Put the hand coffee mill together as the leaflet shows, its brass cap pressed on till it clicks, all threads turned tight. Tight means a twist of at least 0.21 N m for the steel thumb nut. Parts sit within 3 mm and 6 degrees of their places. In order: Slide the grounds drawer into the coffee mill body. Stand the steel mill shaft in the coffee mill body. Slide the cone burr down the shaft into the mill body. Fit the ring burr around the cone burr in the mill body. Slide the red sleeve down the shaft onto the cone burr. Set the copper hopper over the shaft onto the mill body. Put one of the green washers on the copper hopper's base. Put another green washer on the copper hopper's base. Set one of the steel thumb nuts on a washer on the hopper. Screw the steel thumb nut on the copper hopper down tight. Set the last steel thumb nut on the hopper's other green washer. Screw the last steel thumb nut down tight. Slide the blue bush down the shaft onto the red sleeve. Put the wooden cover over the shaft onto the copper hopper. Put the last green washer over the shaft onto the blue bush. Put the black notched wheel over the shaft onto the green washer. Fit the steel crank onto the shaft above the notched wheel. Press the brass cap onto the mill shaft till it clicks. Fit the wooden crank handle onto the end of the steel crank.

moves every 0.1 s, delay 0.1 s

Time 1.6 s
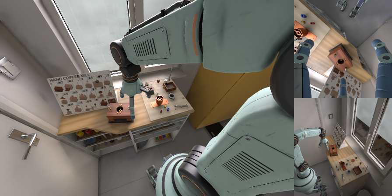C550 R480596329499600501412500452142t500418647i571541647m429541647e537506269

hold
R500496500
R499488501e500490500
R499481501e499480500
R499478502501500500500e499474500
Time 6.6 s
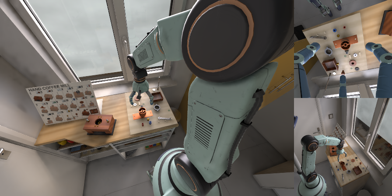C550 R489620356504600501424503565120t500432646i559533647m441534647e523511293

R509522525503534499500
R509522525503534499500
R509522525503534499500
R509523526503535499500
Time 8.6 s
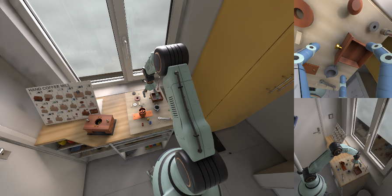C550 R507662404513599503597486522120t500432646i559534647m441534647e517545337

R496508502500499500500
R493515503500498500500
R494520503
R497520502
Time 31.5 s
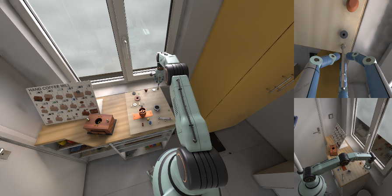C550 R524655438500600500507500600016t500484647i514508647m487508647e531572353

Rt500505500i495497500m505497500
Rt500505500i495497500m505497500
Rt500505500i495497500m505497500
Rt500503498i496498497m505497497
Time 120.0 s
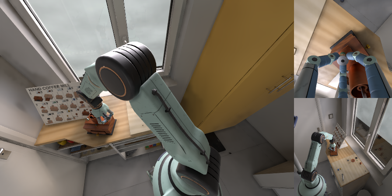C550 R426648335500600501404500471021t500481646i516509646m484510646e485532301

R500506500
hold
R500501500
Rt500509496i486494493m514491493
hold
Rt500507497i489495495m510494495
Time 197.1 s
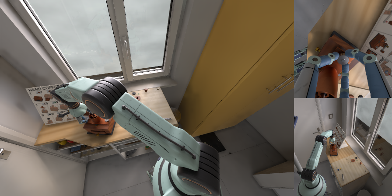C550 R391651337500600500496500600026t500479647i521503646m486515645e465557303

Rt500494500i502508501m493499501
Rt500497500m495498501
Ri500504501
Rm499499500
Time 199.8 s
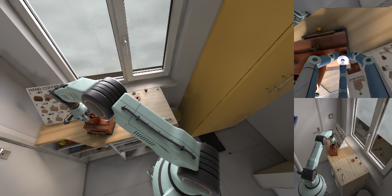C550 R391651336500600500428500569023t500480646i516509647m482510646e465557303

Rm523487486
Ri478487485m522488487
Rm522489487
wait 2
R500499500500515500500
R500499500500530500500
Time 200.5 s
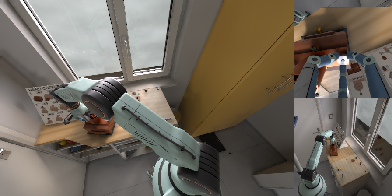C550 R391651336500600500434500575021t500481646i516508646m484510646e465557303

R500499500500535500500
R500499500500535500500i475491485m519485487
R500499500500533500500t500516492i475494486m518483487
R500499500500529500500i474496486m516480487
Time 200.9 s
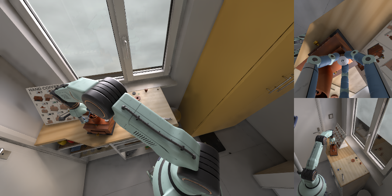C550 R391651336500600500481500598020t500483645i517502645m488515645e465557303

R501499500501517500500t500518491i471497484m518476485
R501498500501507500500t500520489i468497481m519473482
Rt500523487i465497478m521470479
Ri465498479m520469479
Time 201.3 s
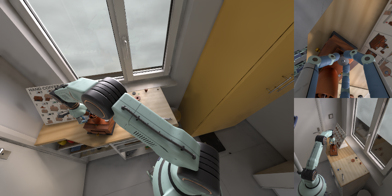C550 R391651336500600500496500600019t500483645i516500645m489516645e465557302

Rt500517491i472496484m519476484
R501498501t500506497i491499496m507492496
Rt500499500i501501500m499500500
Rt500497500i502502500m497501500
Rt500496500i503503500m495502500
R500500500t500494500i505508500m492500501
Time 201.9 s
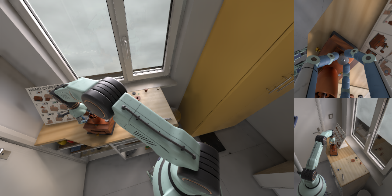C550 R391650336500600500496500600026t500479645i520501645m487518645e465557303

Rt500494501i506509501m492497502
Rt500497501i502509501m494496501
Ri499506501m496497501
hold
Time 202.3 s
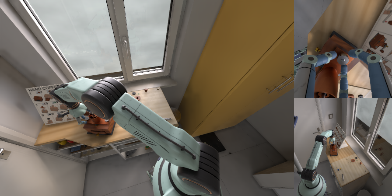C550 R391651336500600500496500600036t500474646i523512646m479514646e465557302

Rm499499500
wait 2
R500489500t500502499i497498499m503498499
R500475500t500506498i492495497m508495497
R502461500t500502500i497498499m503498499
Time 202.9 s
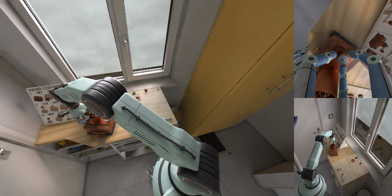C550 R391647336500600500496500600033t500475646i521512646m480512646e466555302

R506452500t500498501i502501501m497501501
R515449500
R525454501t500498501
R538467502499500499500
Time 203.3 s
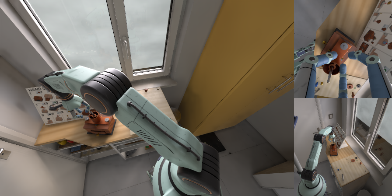C550 R395627336499600501496499600033t500475646i521512646m479512646e474542300

R548480502
R553493502
R554503502
R554510501
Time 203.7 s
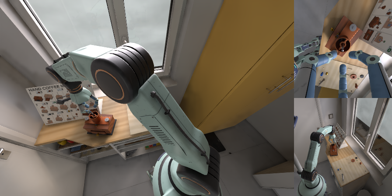C550 R416620337499600500496500600034t500475647i521512646m479512646e490526297

R552514501
R552519502
R551521502
R551523502
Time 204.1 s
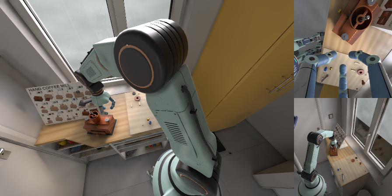C550 R439627338500600500496500600034t500475647i521512646m478512646e502519295

R550524501
R548525501
R548526501
R547528502
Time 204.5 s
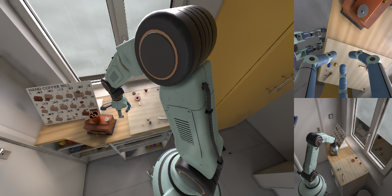C550 R461638339500600500496500600034t500475647i521512646m478512646e509516296

R547529502500500500500
R546529501
R547530501
R545530501
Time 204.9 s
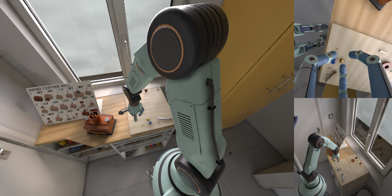C550 R482651339499600499496500600034t500475647i521512646m478512646e513517302

R542529501
R536525501
R526518501
R514510500
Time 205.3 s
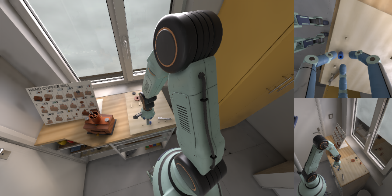C550 R499663340500600500496500600034t500475647i521512646m478512646e516521310

hold
R500500500
hold
hold
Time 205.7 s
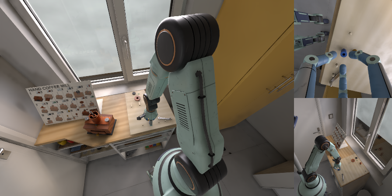C550 R502664340500600500496500600034t500475647i521512646m478512646e516521311

hold
R500500501
hold
hold
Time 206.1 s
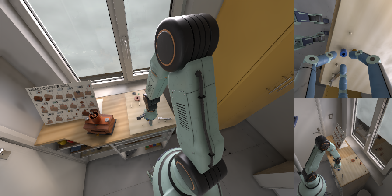C550 R502664340500600500496500600034t500475647i521512646m478512646e516521311

hold
R500510501
R501519502
R501519501
R500514500
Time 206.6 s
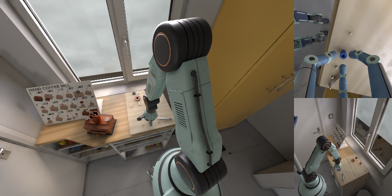C550 R502670341500600500496500600034t500475647i521512646m478512646e514525316

R500507500
hold
R500500500
hold
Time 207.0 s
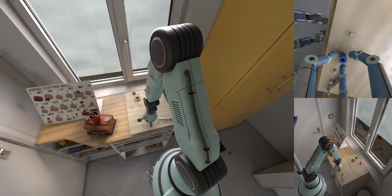C550 R502672341500600500496500600034t500475647i521512646m478512646e513527317

Rt500505500i496498500m504498500
hold
Rt500506500i496498500m504498500
Rt500505500i496498500m504498500
Rt500505500i496498500m504498500
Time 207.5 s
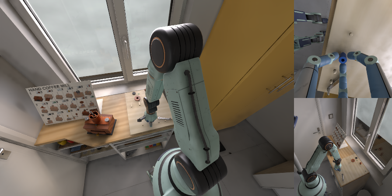C550 R502672341500600500496500600023t500482647i517510646m483510646e513527317

Rt500505500i496498500m504498500
Rt500505500i496498500m504498500
Rt500501500i499500500m500499500
Rt500505497i494496496m506496496
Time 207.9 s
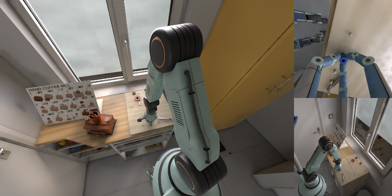C550 R502672341500600500496500600017t500485648i514509647m485509647e513527317

Rt500510495i488493493m512493493
Rt500513492i484491490m516491490
Rt500513493i485492491m516491491
Rt500512494i486492492
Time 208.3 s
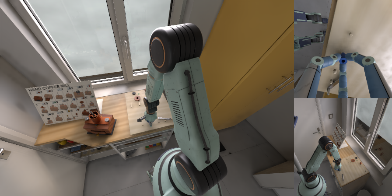C550 R502672341500600500496500600013t500487646i513507645m486508646e513527317

hold
hold
hold
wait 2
R500490500
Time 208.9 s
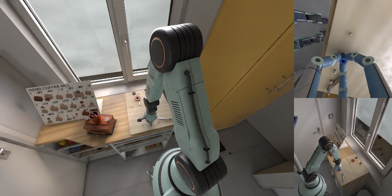C550 R502672341500600500496500600013t500487646i513507645m486508646e513527317

R498479500
R489474499
R478472498
R467471498
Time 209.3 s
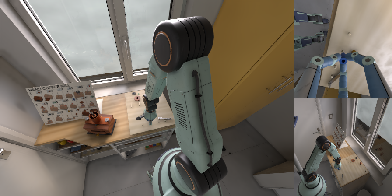C550 R498663341500600500496500600013t500487646i513507645m486508646e515520308

R459471498
R455472498
R455474498
R454474497
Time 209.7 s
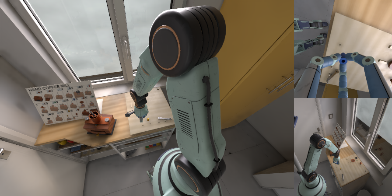C550 R480650340500600500496500600013t500487646i513507645m486508646e512517300

R454475497i485493492
R453475498
R453476498
R454476497
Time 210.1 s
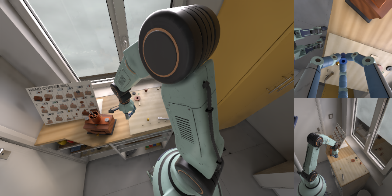C550 R460639338500600500496500600013t500487646i513508645m486508646e506517296

R453476497
R453477498
R452477498500500500500
R453477498
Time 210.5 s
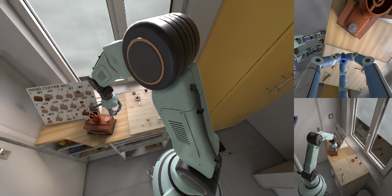C550 R439628337500600500496500600013t500487646i512508645m486508646e499521296

R453477497
R453478497
R454479497
R462483498
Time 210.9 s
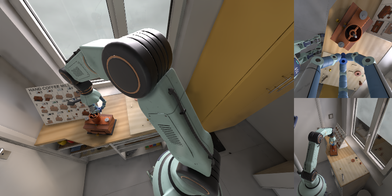C550 R418618336501600500496500600013t500487646i512508645m486508646e488527296

R472487499
R486494499
R496498500
hold
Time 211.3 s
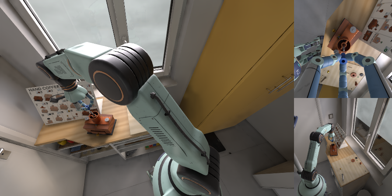C550 R408614335501600500496500600013t500487646i512508645m486508646e483531297

hold
R500508501502500499500
R499516501504500497500
R499518500
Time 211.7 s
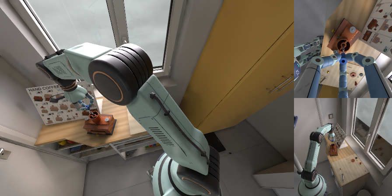C550 R408616335502600502496498600013t500487646i512508645m486508646e482532297

R500514499501500499500
R501512500501500499500
R500511500
R499515500
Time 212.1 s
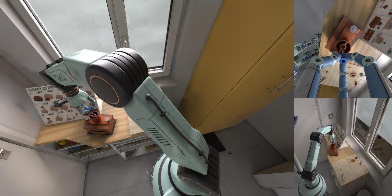C550 R408622335504600504496496600013t500487646i512508645m486508646e480534297

R499519500
R500521501
R500518501
R500510500
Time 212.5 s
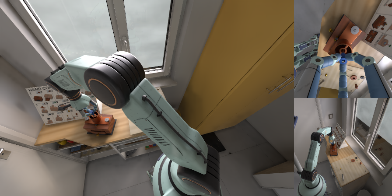C550 R408630336504600504496496600013t500487646i512508645m486508646e478536298

R500504500
hold
R500500500i486493492m516491490
R500500500
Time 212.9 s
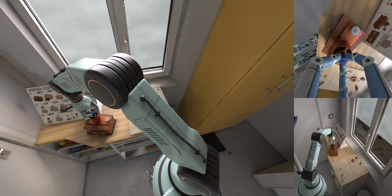C550 R408632336504600504496496600013t500487646i512508645m486508646e478537298

R500503499
R500507499
R500509499
R500508500
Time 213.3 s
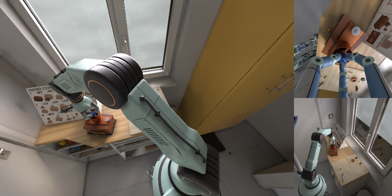C550 R408634335504600504496496600013t500487646i513508645m486508646e477537298

R500505500
hold
hold
Rt500506497i493497497m508495496
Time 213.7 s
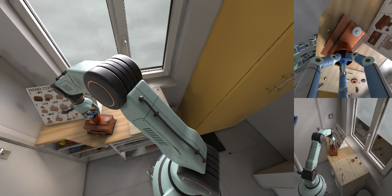C550 R408636335504600504496496600014t500487646i512508645m486508646e477538299

Rt500499500i499500500m501500500
Rt500498500i502501500m498501500
Rt500496500i503502500m497502500
Rt500493500i505503500m495503500
Rt500493500i506503500m495503500
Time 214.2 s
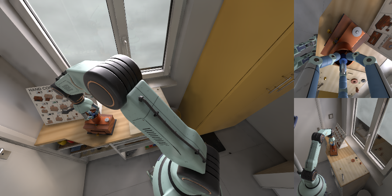C550 R408636335504600504496496600022t500482646i516510646m482510646e477538299

Ri504501501m498501501
R500500500t500496501
Rt500496502i503501502
Rt500496502
Rt500495502
Ri504502501
hold
R500494500t500482502i516509501m490506500
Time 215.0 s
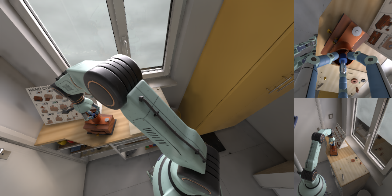C550 R408636335504600504496496600026t500479646i518510646m480511647e477538299

R500483500t500467500i529516500m481511500
R503471503t500466499i520512500
R508461509500501500500t500489499i508505499
R516464517500502501500t500504500
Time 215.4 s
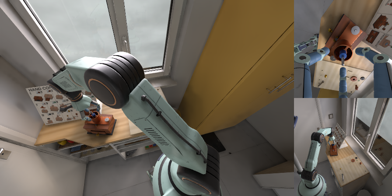C550 R409626336504600504496496600079t500447646i541523647m464521647e481534298

R525478527500502501500t500508501i498499500
R531493533499503500500t500505500
R533505536499503500500
R532514536500503500500
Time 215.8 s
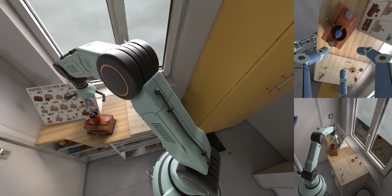C550 R420619349503600503500497600074t500454647i539523647m462522647e489530302

R532519534500503500500
R532522534500503500500
R531524534500503501500
R531526533499503501500
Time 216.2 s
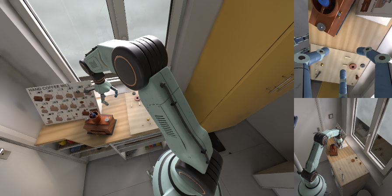C550 R435627364502600502504497600074t500455646i539522647m462522647e494531310

R530527532499503500500
R529527532500503500500
R528528531501503500500
R529530530500503500500
